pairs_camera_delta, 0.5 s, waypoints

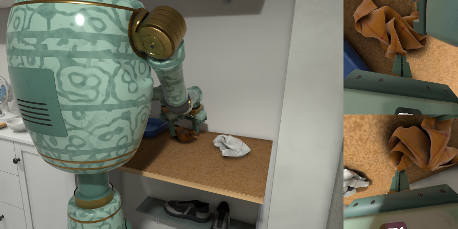R 125 82 1285, 13 82 55, -79 -25 56, 2. L 5 93 1254, 18 93 33, 39 24 -89, 2. Base. Camera 440, 1 -97 -25

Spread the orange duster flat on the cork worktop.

R: position x=+7 y=-46 z=-22 rotation rx=+3.1 ry=+12.0 rz=+7.7 grip=+1 | L: position x=-9 y=-53 z=-3 rotation rx=+5.9 ry=+8.0 rz=+3.6 grip=+1 | base forward=+0 left=+0 turn_left=+0.0
